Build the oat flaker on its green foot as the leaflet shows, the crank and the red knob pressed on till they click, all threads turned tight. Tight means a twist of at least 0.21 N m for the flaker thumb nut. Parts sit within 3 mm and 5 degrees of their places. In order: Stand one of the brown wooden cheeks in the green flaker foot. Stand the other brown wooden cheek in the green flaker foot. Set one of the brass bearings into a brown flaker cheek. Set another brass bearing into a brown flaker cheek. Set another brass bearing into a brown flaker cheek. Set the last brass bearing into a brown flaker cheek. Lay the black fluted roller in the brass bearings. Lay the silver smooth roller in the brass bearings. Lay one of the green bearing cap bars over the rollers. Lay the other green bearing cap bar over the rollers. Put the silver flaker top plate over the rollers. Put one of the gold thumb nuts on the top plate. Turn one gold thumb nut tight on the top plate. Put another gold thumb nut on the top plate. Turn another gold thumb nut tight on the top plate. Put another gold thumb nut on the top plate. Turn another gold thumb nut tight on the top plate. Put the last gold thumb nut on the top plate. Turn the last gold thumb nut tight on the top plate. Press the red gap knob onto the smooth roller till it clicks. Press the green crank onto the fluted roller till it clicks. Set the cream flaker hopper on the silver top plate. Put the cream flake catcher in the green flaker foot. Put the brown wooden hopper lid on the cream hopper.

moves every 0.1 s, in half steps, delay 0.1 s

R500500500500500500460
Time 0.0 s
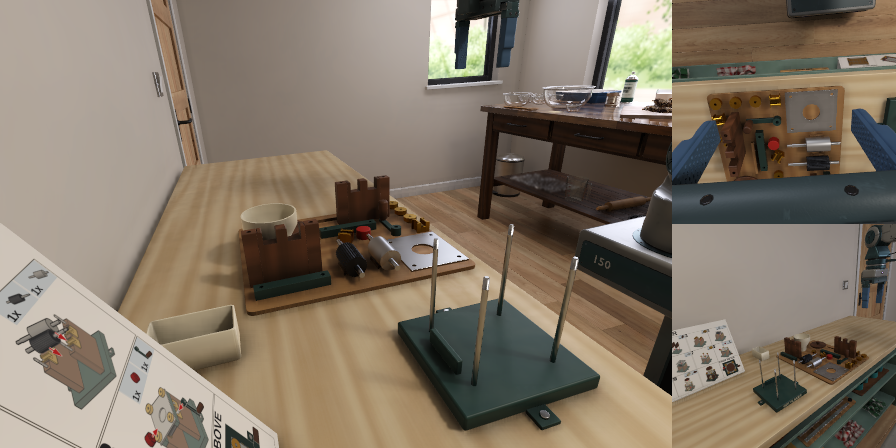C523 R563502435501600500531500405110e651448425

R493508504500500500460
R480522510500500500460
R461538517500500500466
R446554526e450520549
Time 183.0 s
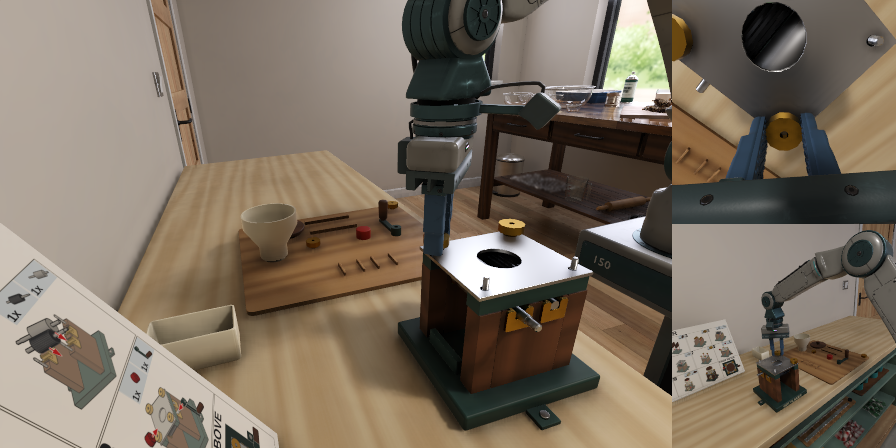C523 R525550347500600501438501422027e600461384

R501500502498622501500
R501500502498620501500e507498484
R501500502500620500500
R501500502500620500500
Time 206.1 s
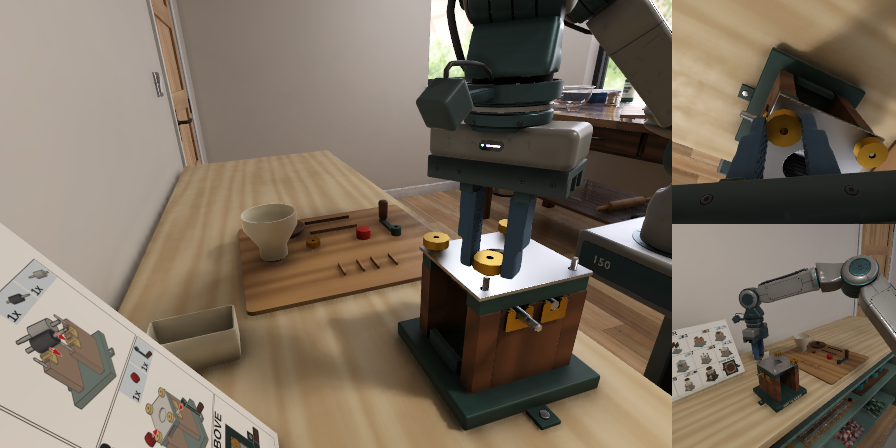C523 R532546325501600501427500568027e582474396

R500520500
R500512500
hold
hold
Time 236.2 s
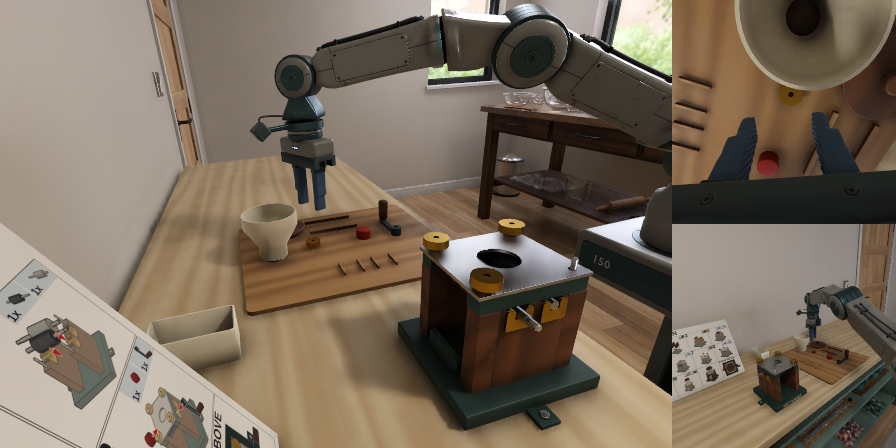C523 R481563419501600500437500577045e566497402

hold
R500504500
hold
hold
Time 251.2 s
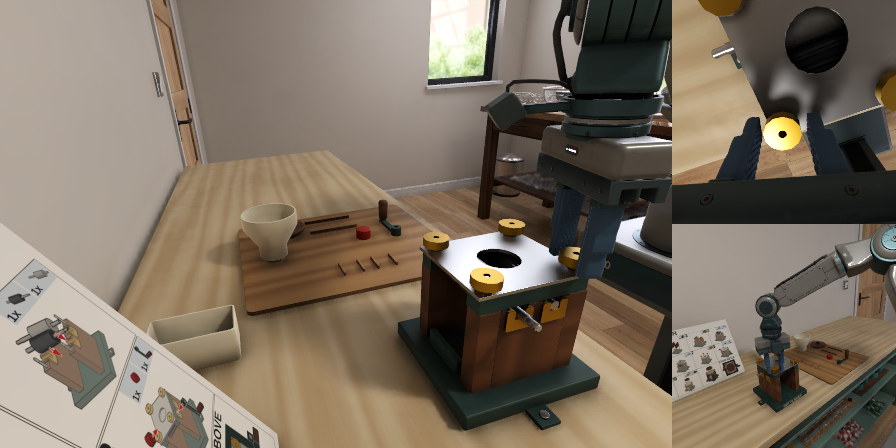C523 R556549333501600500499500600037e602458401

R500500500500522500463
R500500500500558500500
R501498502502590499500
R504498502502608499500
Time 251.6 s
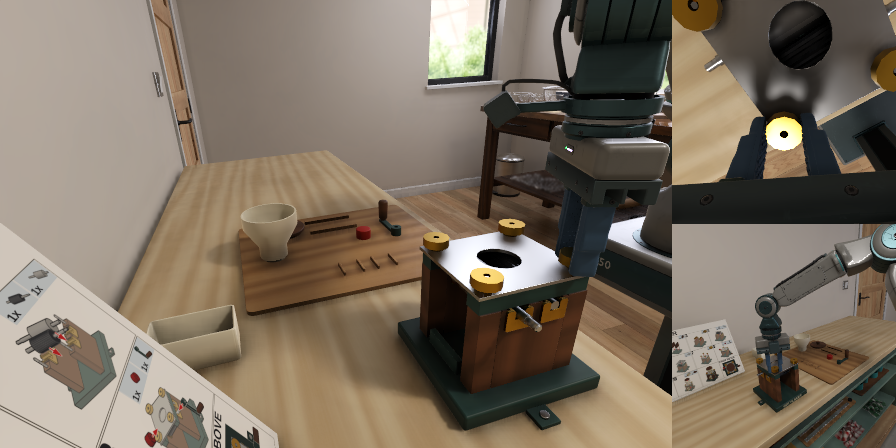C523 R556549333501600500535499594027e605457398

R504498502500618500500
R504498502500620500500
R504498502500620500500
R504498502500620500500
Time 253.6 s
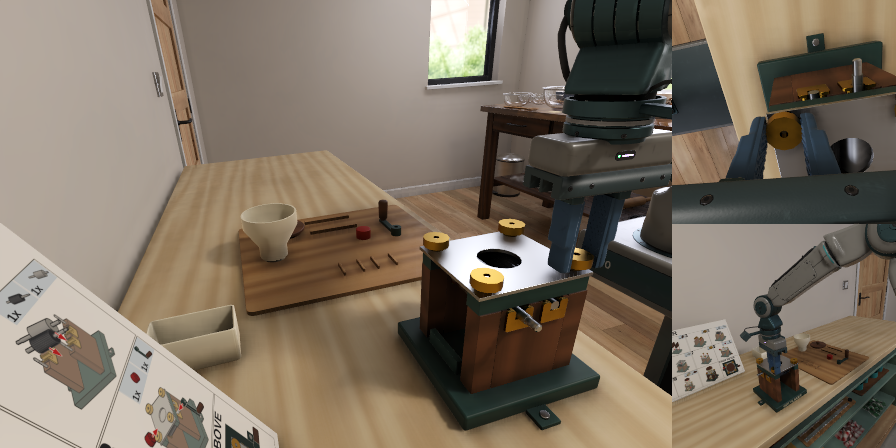C523 R556549332501600501400501502027e620452380

R501498502500616500500
R501498502500604500500
R501498502500576500500
R501498502500538500500
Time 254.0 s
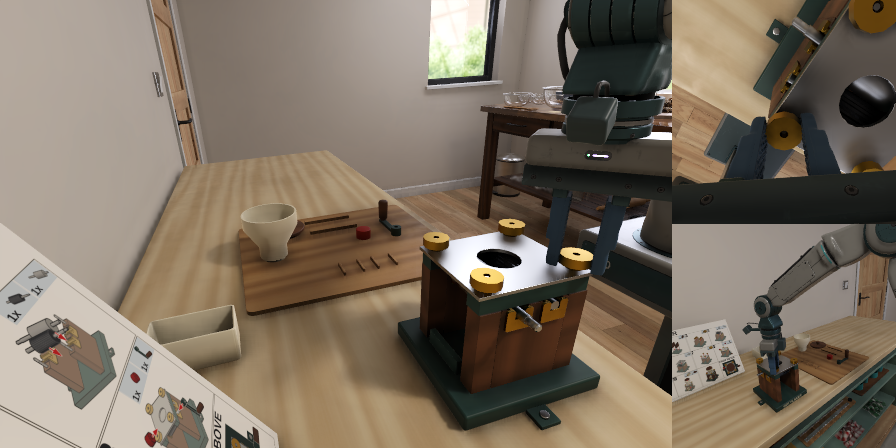C523 R556549332501600500426500568027e621452378

hold
hold
R503498501500462500510
R503498501500422500500
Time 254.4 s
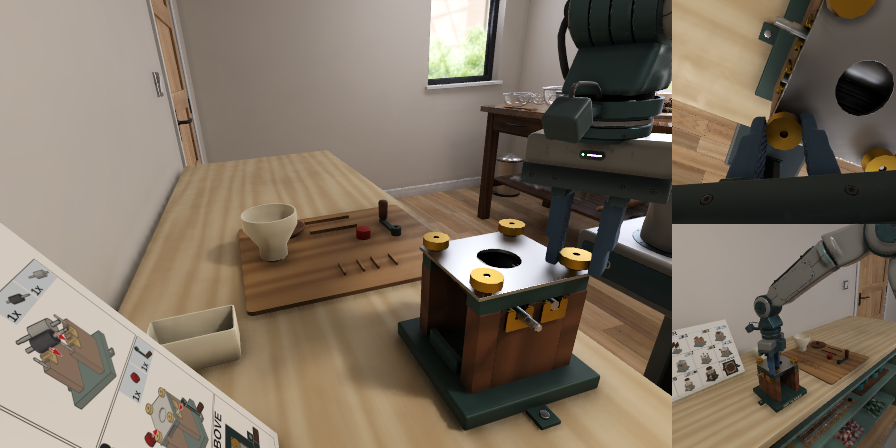C523 R556549332501600501424500565031e621452378

R503498501500394500500
R500500500500384500500
R500500500500380500500e487502517
R500500500500380500500
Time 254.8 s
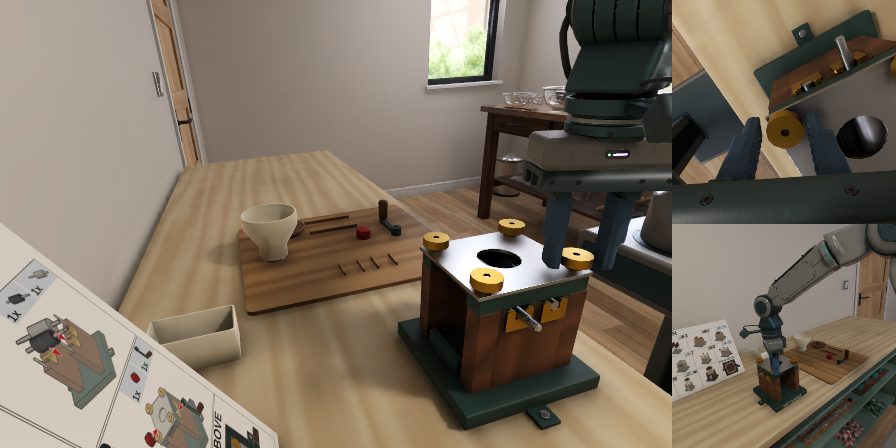C523 R556549332501600501401501490037e620452380

R500500500500380500500
R502500499500380500500
R501500502500378500500
R501500502500378500500
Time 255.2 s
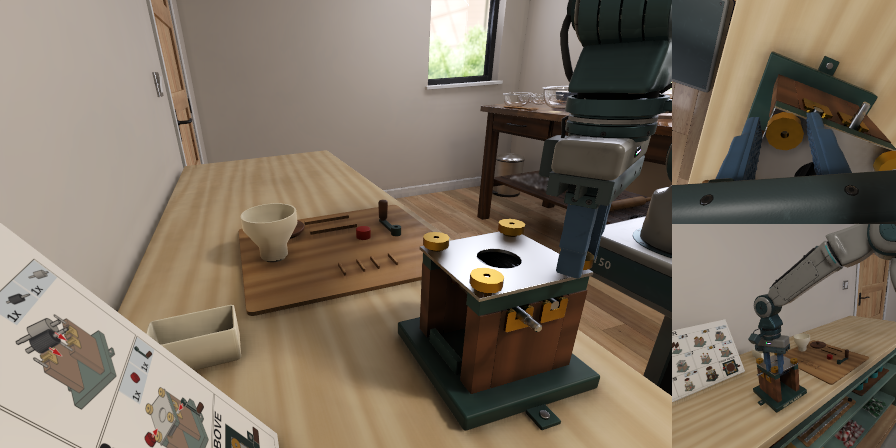C523 R556549332500600500444501417037e618452383

R501500502502380499500
R500500500502380499500
R500500500500380500500
R499500503500380500500
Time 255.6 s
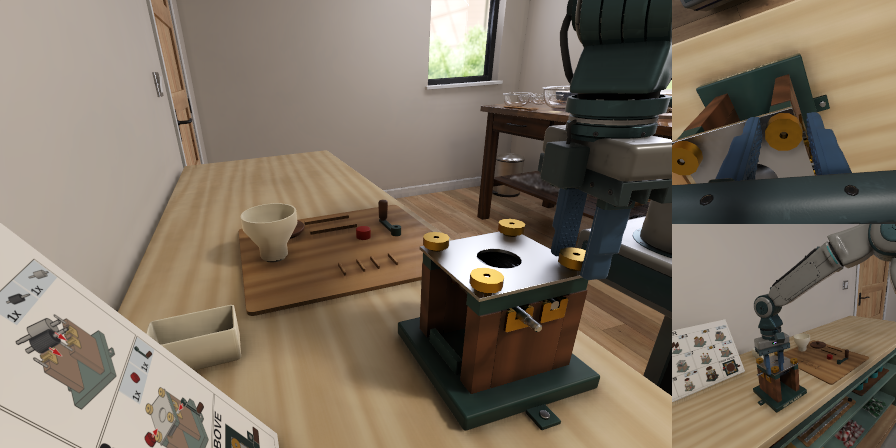C523 R556549332501600501528501404037e616452386

R501500502500380500500e485504521
R498500501500378500500
R498500501501380497500
R500500500502380499500
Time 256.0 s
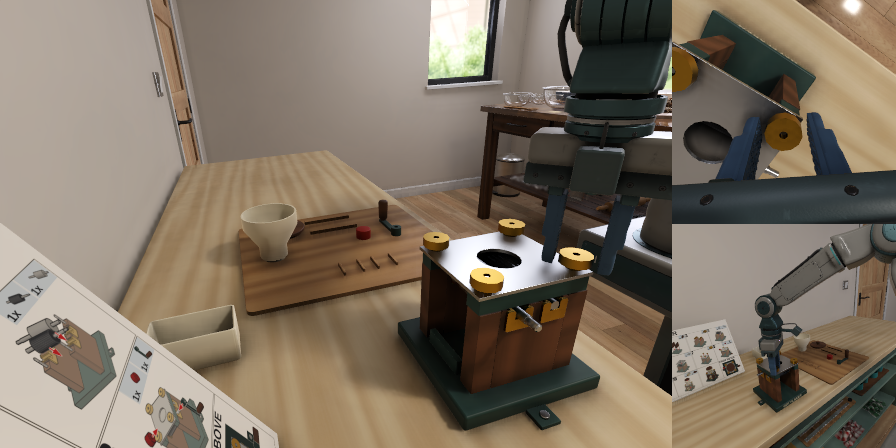C523 R556549333501600500592499460037e613453390

R500500500500380500500
R501500502500380500500
R498500501500378500500
R497500499500378500500e476510526
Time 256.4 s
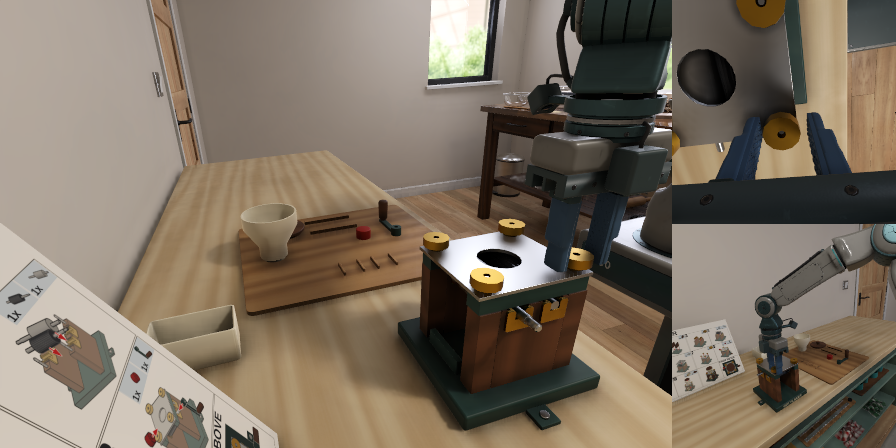C523 R556549333501600501589499545037e610454393

R499500498500380500500
R500500500500382500500
R500500500500390500500
R500500500500406500500
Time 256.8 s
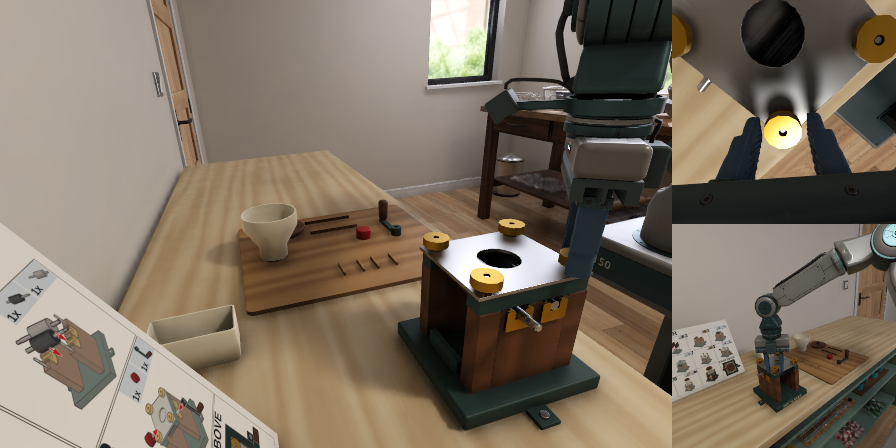C523 R556549333501600500525499597037e605457399

R500500500500444500500
R500500500500480500500
hold
hold
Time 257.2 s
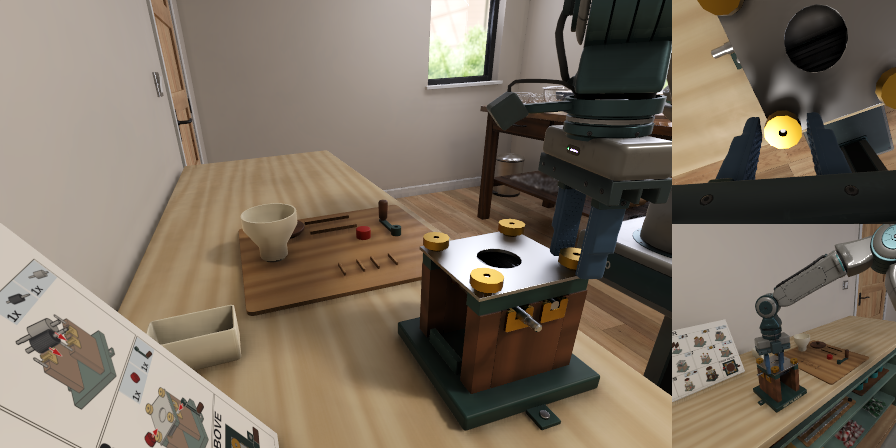C523 R556549333501600500500500600037e603458401

R500500500499538498463
R500500500499578498500
R500500500500604500500
R502500503502614499500
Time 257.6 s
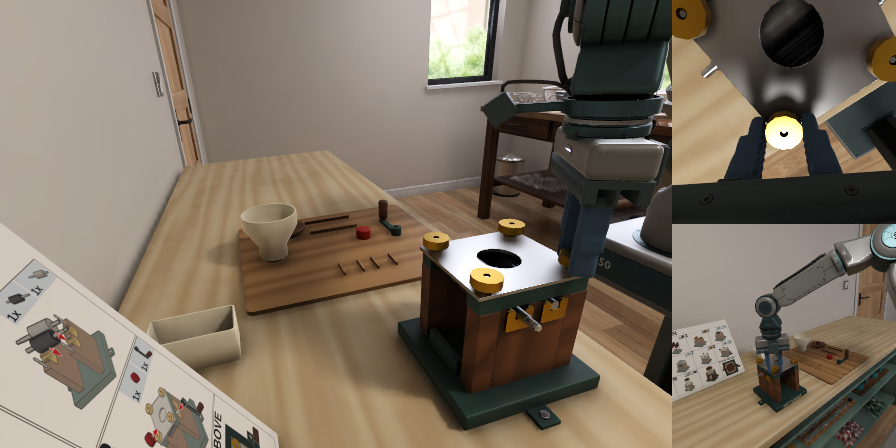C523 R556549332501600500545500589028e606456397

R502500503502618499500
R502500503502620499500
R502500503502622499500
R504500502502622499500
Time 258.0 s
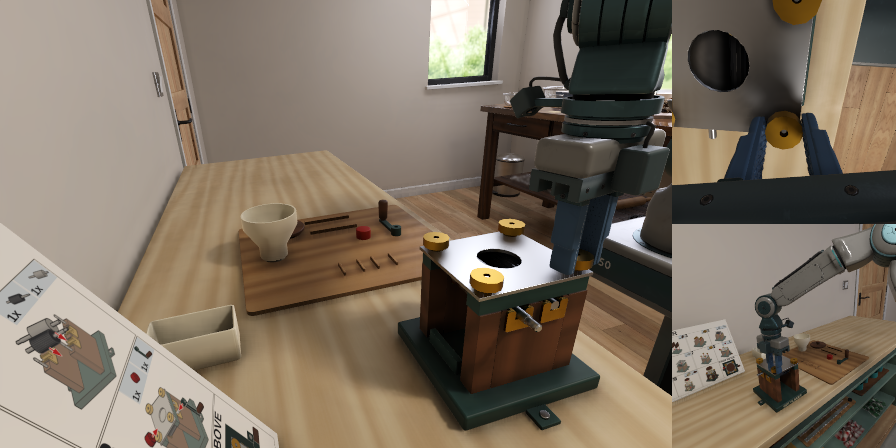C523 R556549332501600500597499523028e611454392

R504498502502620499500e514494485
R504498502502620499500
R504498502502620499500
R504498502502622499500
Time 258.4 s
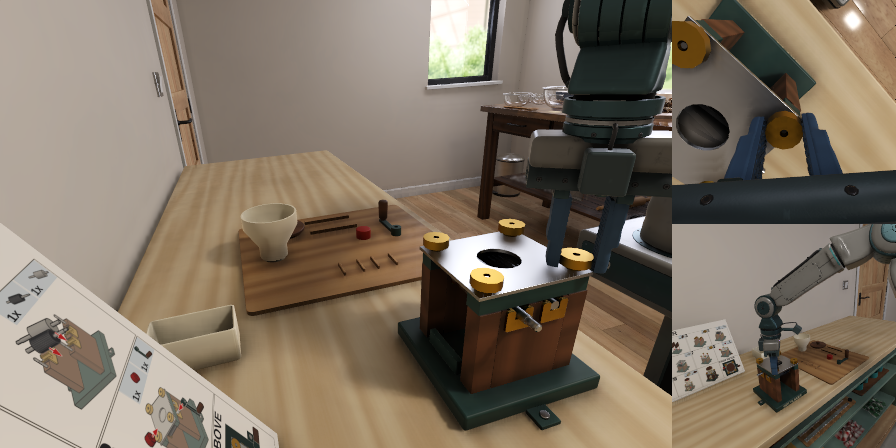C523 R556549332501600500580500441028e614453388

R504498502502622499500
R504498502500620500500
R503498501500620500500
R503498501500620500500
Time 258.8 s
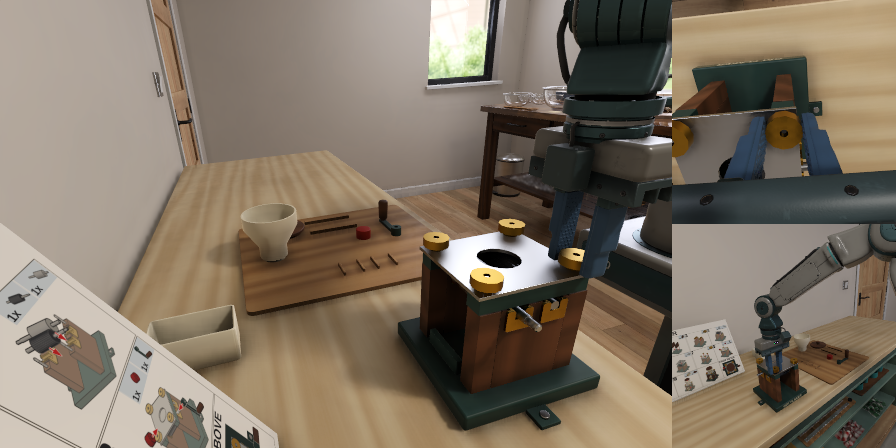C523 R556549332500600500506500400028e616452385

R503498501499620498500
R503498501499622498500
R503498501500622500500
R503498501500620500500
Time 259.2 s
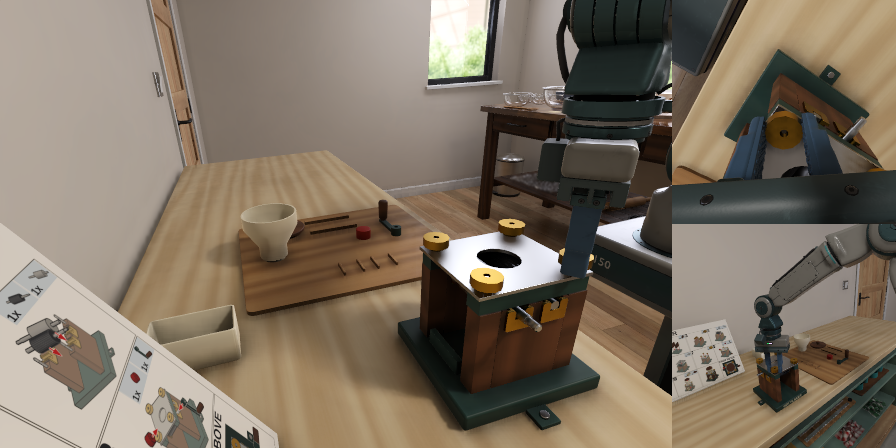C523 R556549332501600500427501432028e618452382

R503498501500620500500
R502498499500622500500
R500498500500622500500
R500498500500618500500
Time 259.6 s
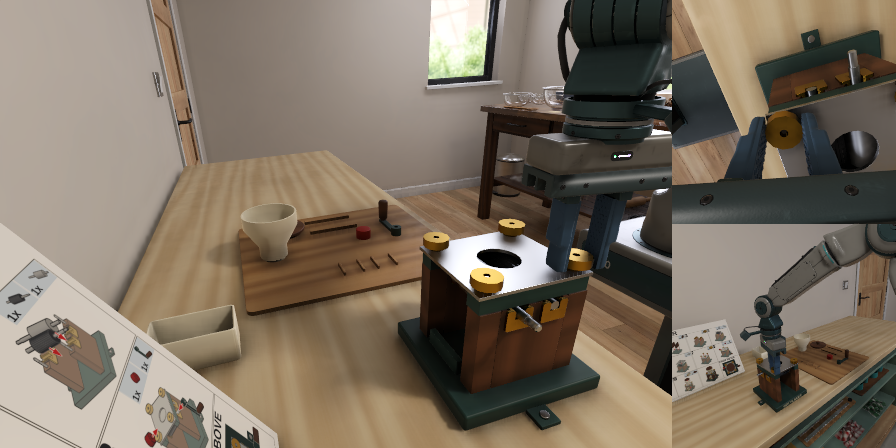C523 R556549332501600500401501513028e620452379

R501498502500608500500e504500495
R501498502500594500500
R501498502500558500500
hold
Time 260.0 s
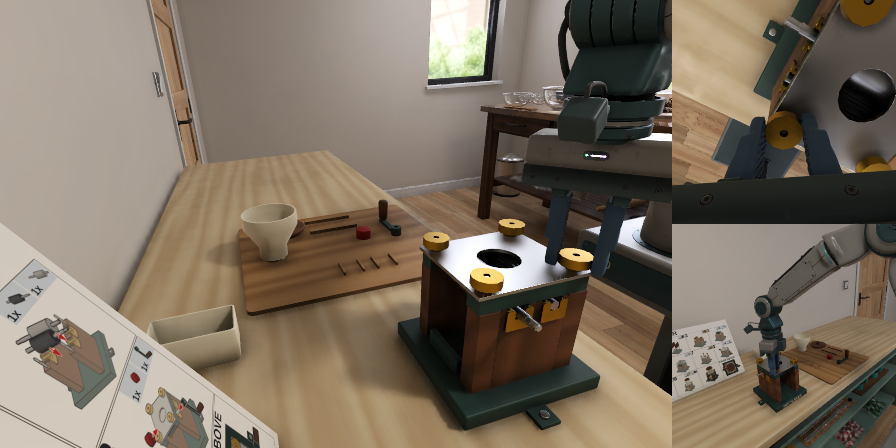C523 R556549332501600500428500570028e621452378

hold
hold
R500498500500462500510
R502498499500424500508
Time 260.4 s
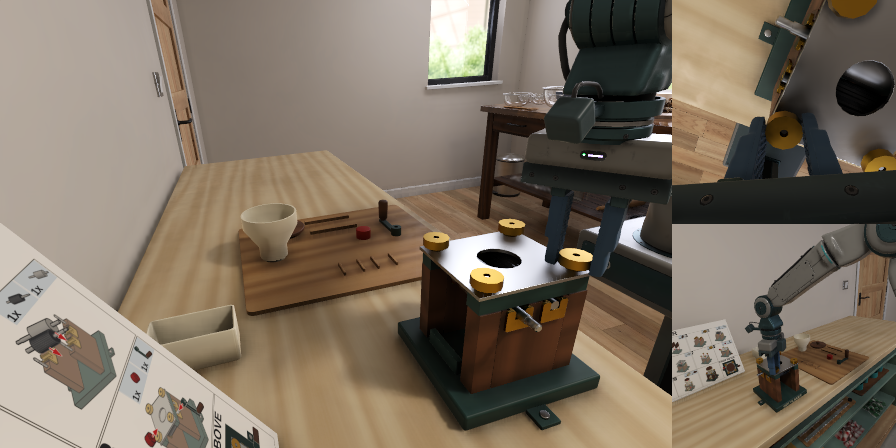C523 R556549332500600500423500564039e621452378

R502500499500398500500
R501500502500386500500
R501500502500380500500
R500500500500378500500
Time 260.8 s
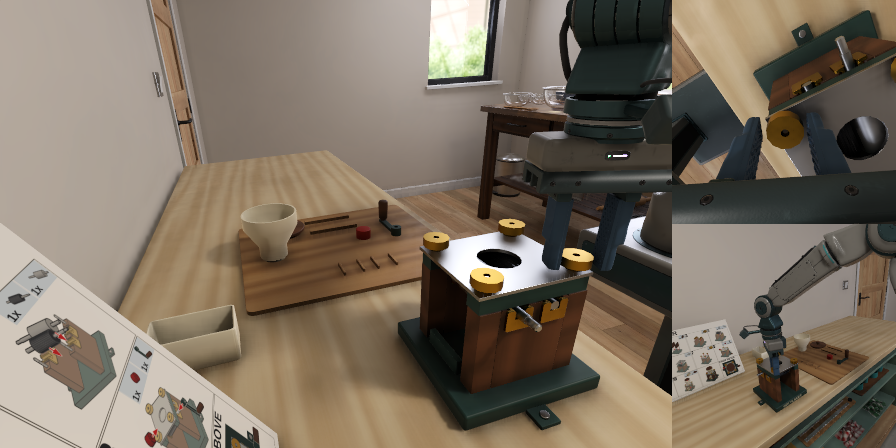C523 R556549332501600500401501489036e620452380

R500500500502378499500
R500500500502380499500
R501500502499380498500
R501500502499380498500e488502519
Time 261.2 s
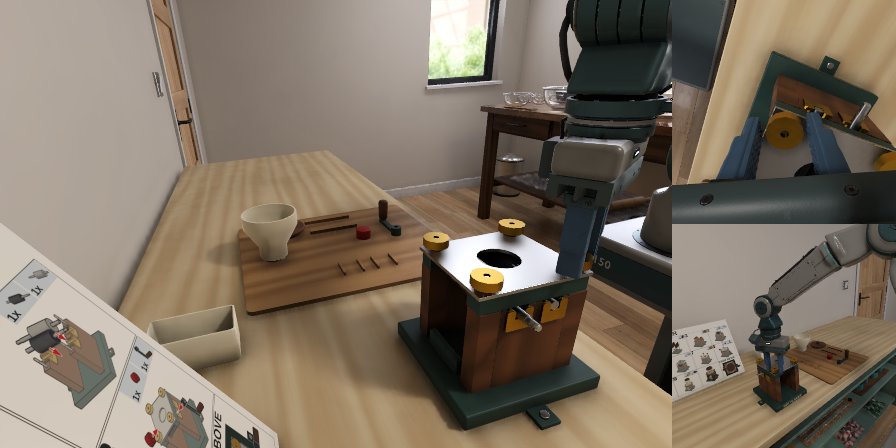C523 R556549332501600501445501417036e618452383

R501500502500380500500
R501500502500380500500
R502500499500378500500
R500500500500378500500
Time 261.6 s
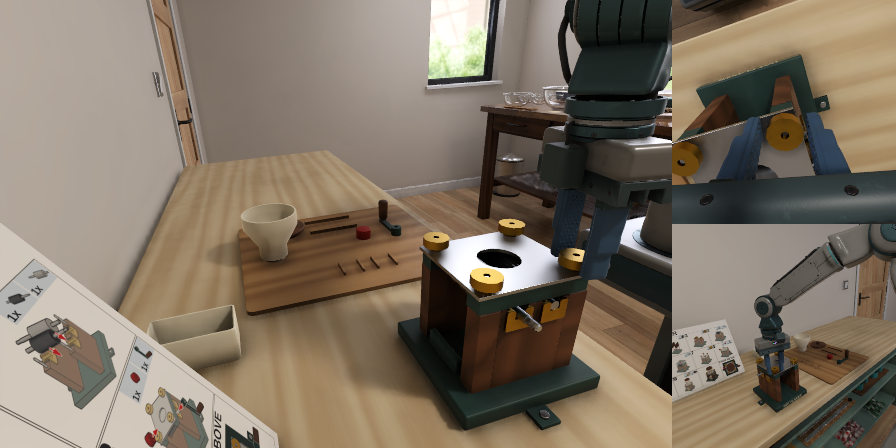C523 R557549333501600501518500402036e616452385

R498500501500380500500
R499500503500380500500
R499500503500380500500e483504522
R498500501500380500500
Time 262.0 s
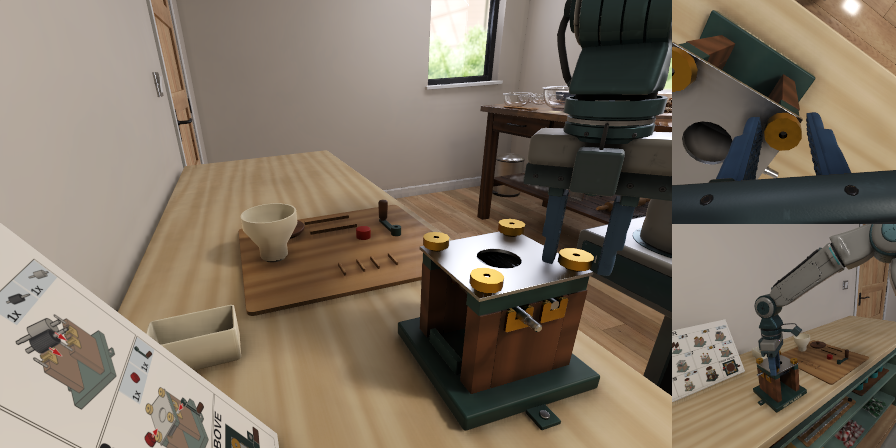C523 R557549333501600500592499461036e613453389

R498500501500380500500
R500500500500380500500
R500500500500380500500
R500500500500380500500
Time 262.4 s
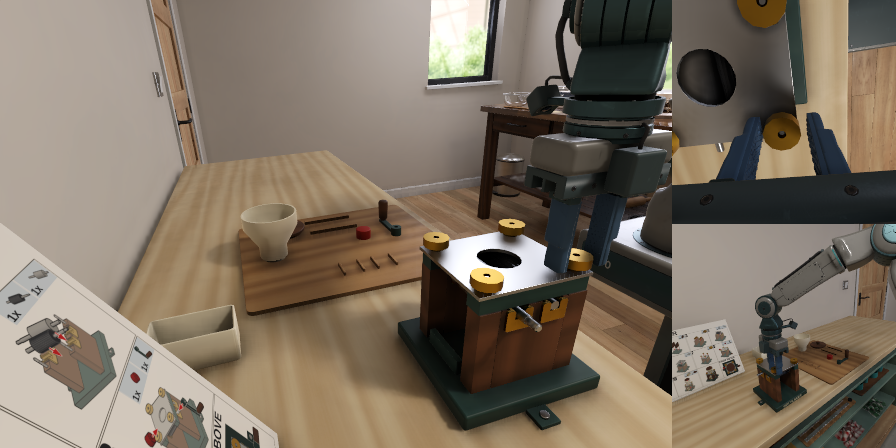C523 R556549333501600500589499545036e610454394

R499500498500378500500
R499500498500380500500e469516530
R498500501500390500500
R498500501500408500500
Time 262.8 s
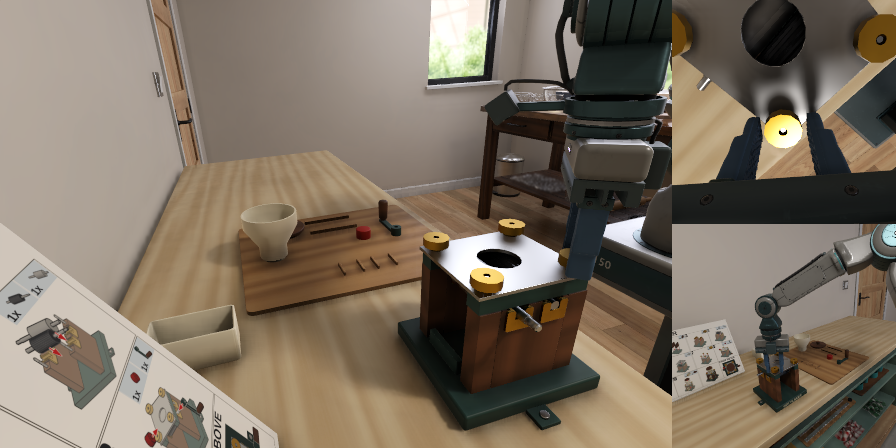C523 R556549333501600500525500597036e604457399

R502500499500444500500
hold
R500500500
R498500501500500500500
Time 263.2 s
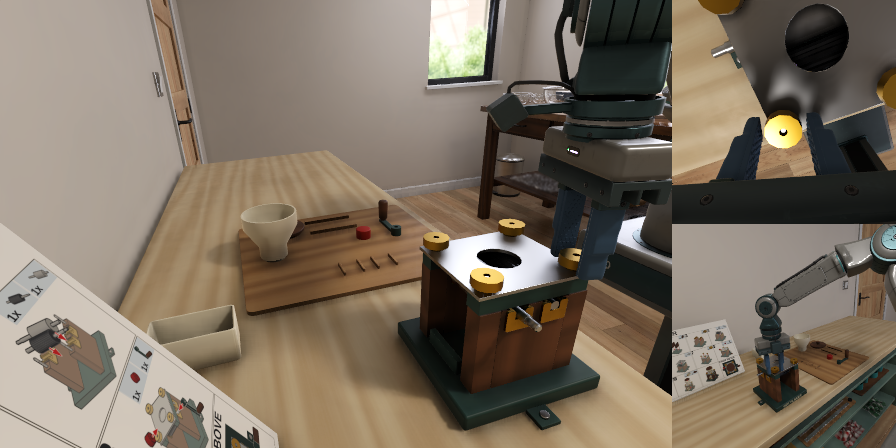C523 R556549333501600500500500600036e602458401

hold
hold
R501500502500538500463
R503500501500578500500
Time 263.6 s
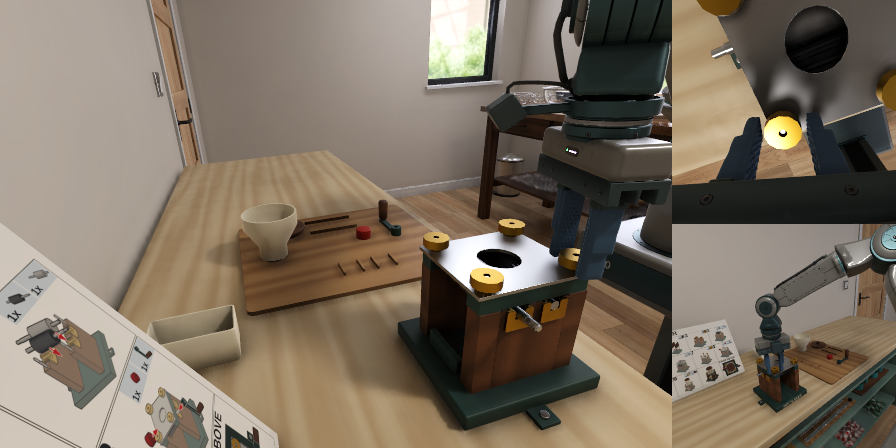C523 R556549333501600500510500600032e603458400

R502498499500604500500
R502498503502614499500
R504498502502620499500
R504498502500622500500
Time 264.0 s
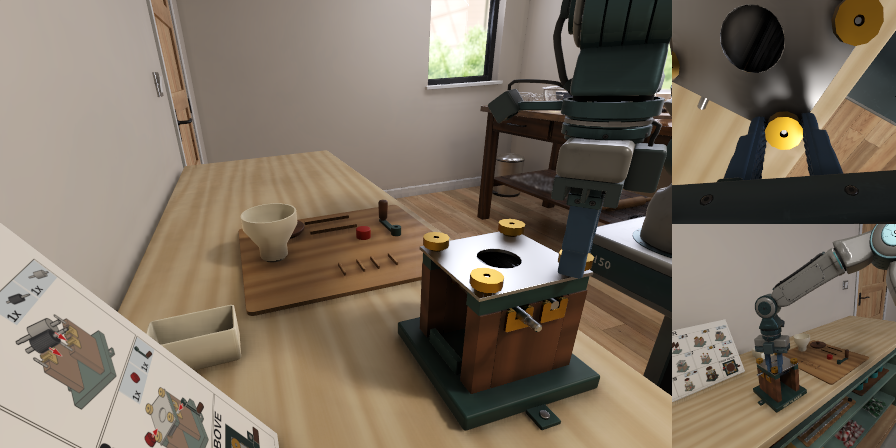C523 R556549333501600500578499563029e608455395

R504498502500622500500
R504498502502622499500
R504498502502622499500
R504498502500622500500
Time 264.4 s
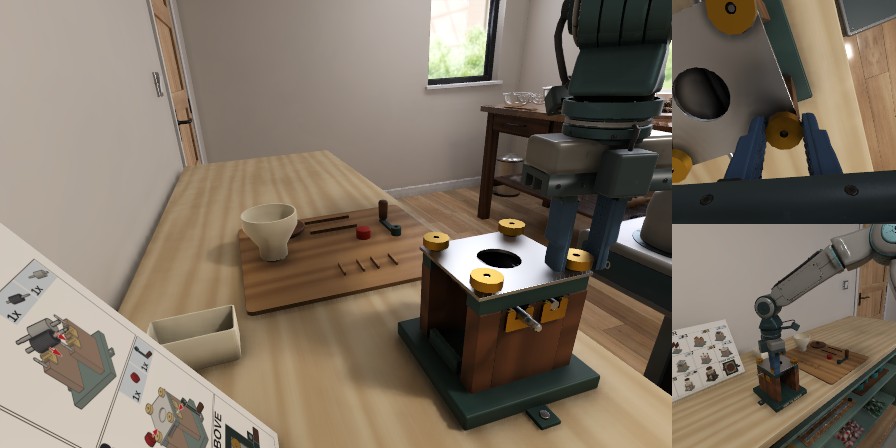C523 R556549333501600500598499480029e612453390

R504498502500620500500
R504498502502620499500
R504498502502622499500
R503498501500622500500
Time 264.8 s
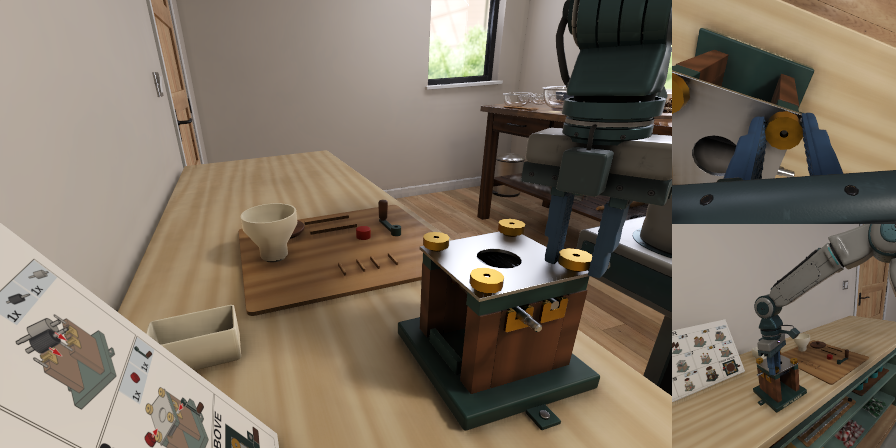C523 R556549332501600500548500412029e615452386

R503498501500622500500
R503498501500622500500
R503498501500622500500
R503498501500622500500e505500492
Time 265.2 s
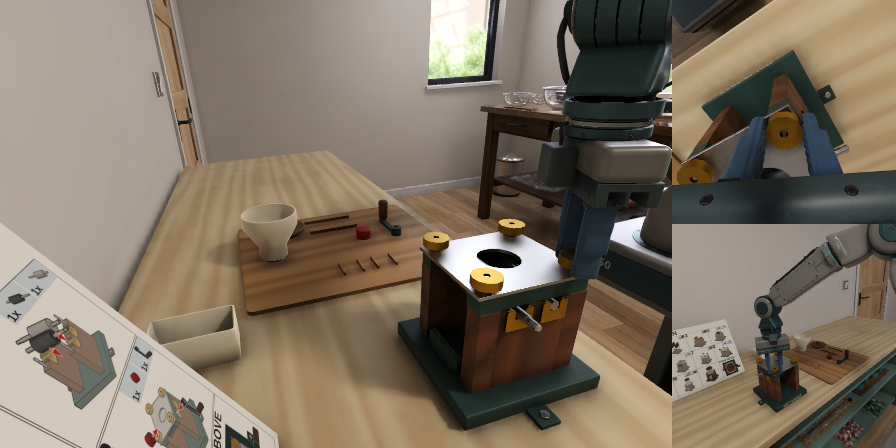C523 R556549332501600500463501407029e618452383

R503498501500622500500
R503498501500620500500
R503498501500620500500
R503498501500622500500
